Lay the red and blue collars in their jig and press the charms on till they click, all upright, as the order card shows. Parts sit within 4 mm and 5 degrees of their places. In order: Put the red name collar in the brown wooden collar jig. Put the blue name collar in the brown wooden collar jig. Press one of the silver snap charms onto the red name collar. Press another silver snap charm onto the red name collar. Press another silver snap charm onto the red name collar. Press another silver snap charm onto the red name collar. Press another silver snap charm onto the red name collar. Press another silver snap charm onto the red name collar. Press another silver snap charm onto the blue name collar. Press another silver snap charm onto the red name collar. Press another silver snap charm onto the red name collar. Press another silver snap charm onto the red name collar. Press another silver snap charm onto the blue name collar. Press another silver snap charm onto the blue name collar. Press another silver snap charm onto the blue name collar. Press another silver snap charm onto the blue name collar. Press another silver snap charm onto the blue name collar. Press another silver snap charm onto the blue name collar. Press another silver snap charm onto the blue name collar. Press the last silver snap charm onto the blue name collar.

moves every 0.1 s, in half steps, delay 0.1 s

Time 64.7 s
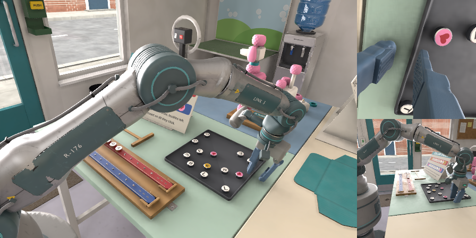C530 R567637401487598511426483565029e493539357

R504502493
R506498491
R509498490
R511498489
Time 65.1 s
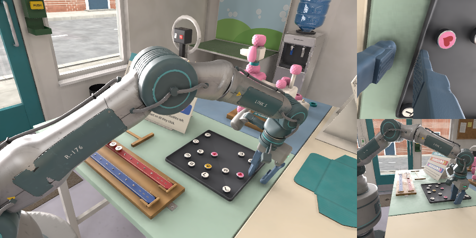C530 R568638399487598512426483565029e494540356

R512498487
R512496487
R509496488
R504498493
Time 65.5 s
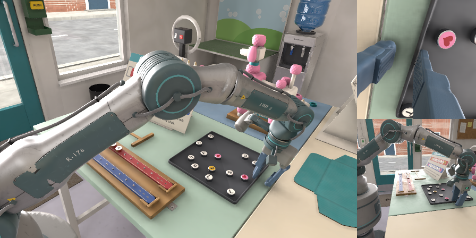C530 R571638397487598512426483565029e496542355

R501496496
R498492499
R496486501
R493476502
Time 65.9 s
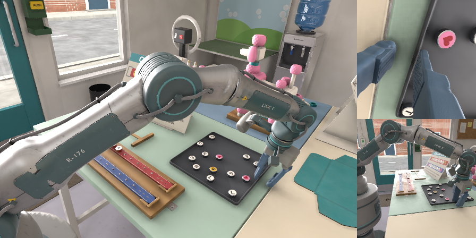C530 R571637397487598512426483565029e496542355

R493470502
R496478501
hold
hold
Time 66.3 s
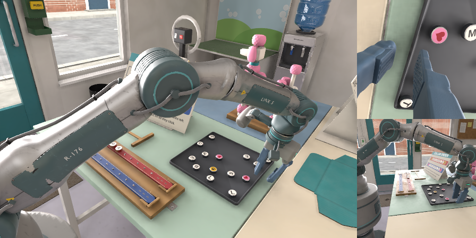C530 R571633397487598512426483565029e495540355

R491490502500524500500
R482484504500548500500
R467484508501566498500
R452492510500574500500
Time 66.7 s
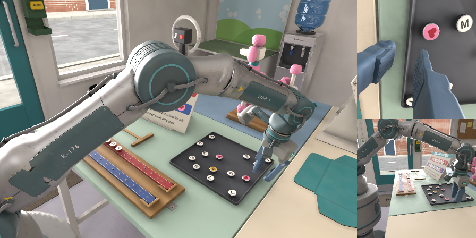C530 R568631398491599515449483584029e491534354

R438494515500580500500
R431496517500580500500
R433498518500576500500
R443500512500570500500
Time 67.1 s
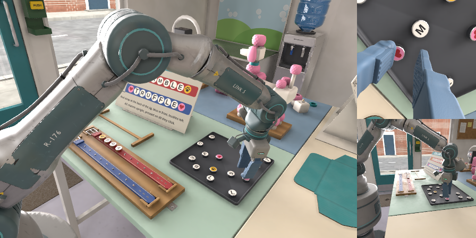C530 R555631401500599517503483599029e479522353

R463506507500552500500
R480510505500532500500
R493508502500516500500
hold
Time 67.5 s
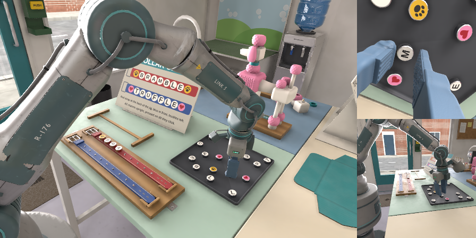C530 R550633402505599516530483594029e475519354

hold
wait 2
R498506499
R500512500500498500500
R500518500
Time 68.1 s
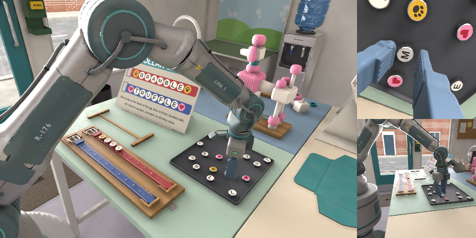C530 R550634402505599516530483594029e476519354

R498518499
R496514499
R498504501501500498487
R498498501
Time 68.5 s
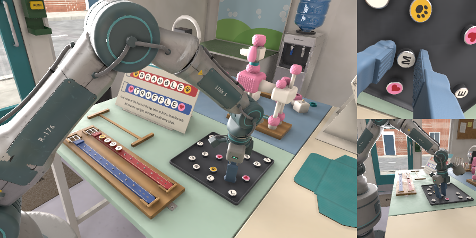C530 R550638402505599516529483594029e477520355

hold
hold
R498496499
R498482499
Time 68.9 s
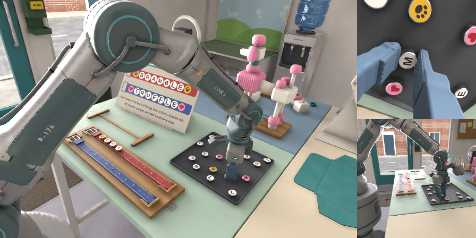C530 R550638402505599516529483594023e477520355

R496462499500494500490
R485440500500476500500
R471430501500454500500
R438448506500440500500
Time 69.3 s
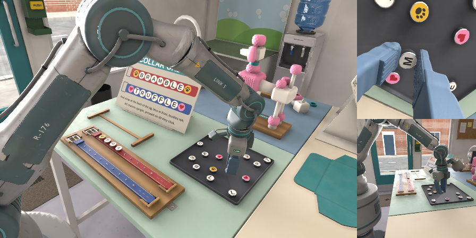C530 R548628402503599517512483598022e472516352

R408478511499432502500
R389496512499424502500
R387498512499418502500
R387498512499416502500
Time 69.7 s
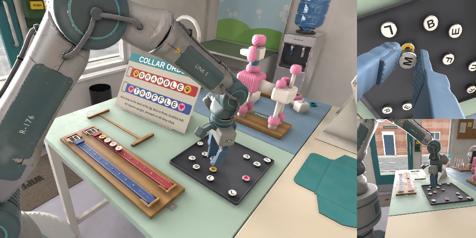C530 R527625405494599516460483590022e462509352

R387498512498412501500
R387498514499410502500
R387500514499408502500
R389500512499408502500
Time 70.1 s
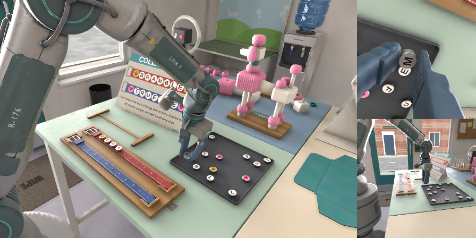C530 R504625407486599509413484547022e453505353

R389498512499408502500
R387498514499410502500
R387498514498414501500
R387500514498418501500
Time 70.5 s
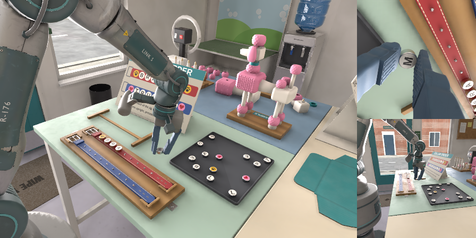C530 R481625410484599498403484484022e443502355

R389500512499422502500
R396502510499428502500
R411506509499436502500
R445520506499452502500
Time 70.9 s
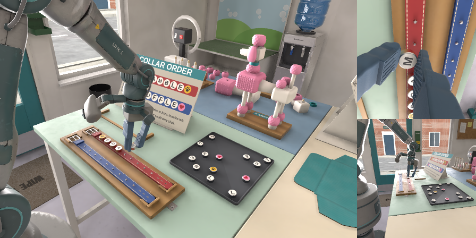C530 R460626413487599489424483437022e433500356

R477528502499468502500
R496522499
R501506498502496501500
R501498498
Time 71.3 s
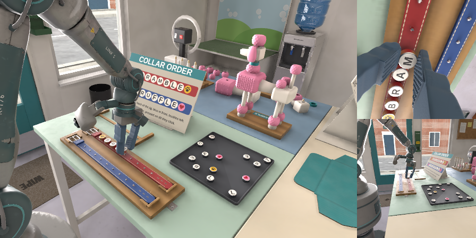C530 R457630413488598487435482426022e433501359

hold
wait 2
R501498498
R501498496
hold
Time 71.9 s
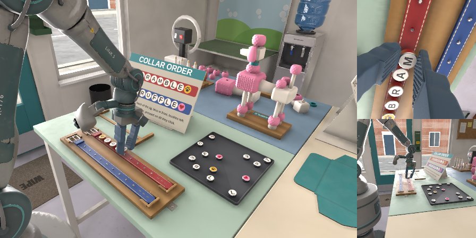C530 R457630413488599488435483426022e433501359

R501498498
hold
hold
R499506498495500505500
R498514499492500508500
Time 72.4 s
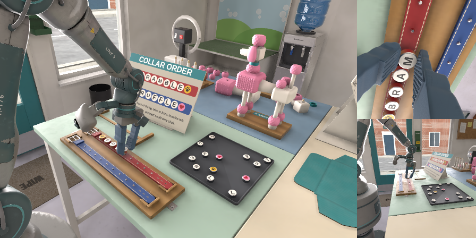C530 R457630413487598486435481426022e434502360

R500518500492500506500
R501514498
R499514498
R501518498
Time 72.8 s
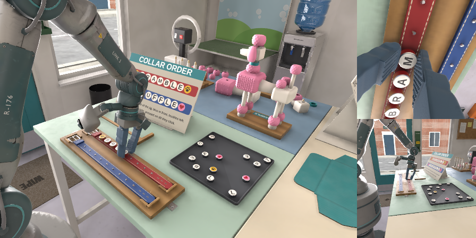C530 R457633413485597483435477427022e436504363

R499518498
R501516498
R501510498
R501504498
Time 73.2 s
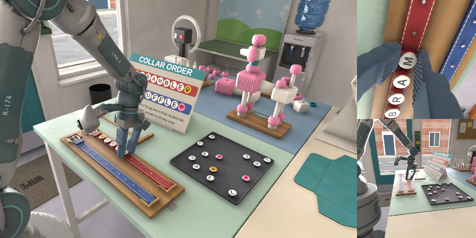C530 R457634413485597483435477427022e436504364

R501498498
R501494498
hold
hold
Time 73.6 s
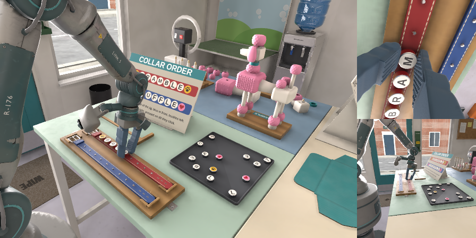C530 R457633413484597483436477427022e436504364

hold
R501498498
R501500498502500499510
R501500498502500499506
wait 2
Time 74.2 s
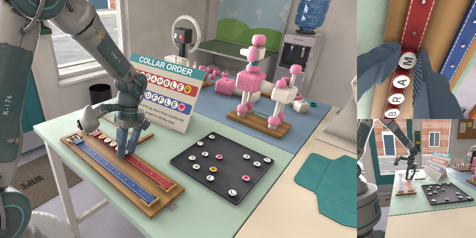C530 R457634413485598484435478427031e436504363

R501496498
R501478498
R505460495
R540458488501498498500
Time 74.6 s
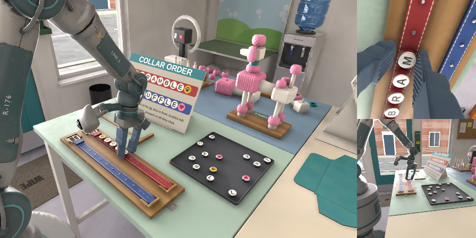C530 R457631413485598484435478427028e435502361

R581470484
R611486480501498498500
R622496478
R624498477502498499500
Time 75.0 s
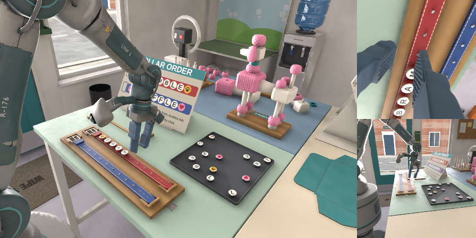C530 R475626410486598484436479426028e443504359

R626498477503496497500
R626498475
R626500477502498494500
R619508480502498494500
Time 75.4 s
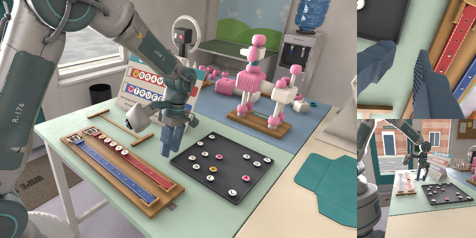C530 R502626406487598486438480424028e455509360

R602516481501496496500
R563530490
R524538496501498496500
R500528500
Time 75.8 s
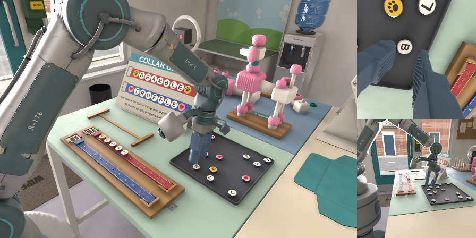C530 R520631403488598486439482423028e465515362

hold
hold
hold
hold
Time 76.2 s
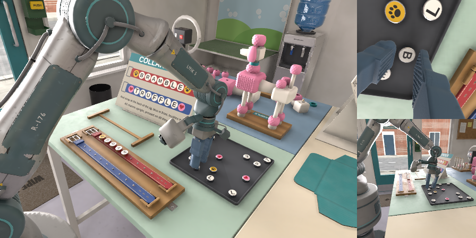C530 R519633403489599487439483423028e465515362

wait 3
R496506499
R495512497
R495518497
R497518497
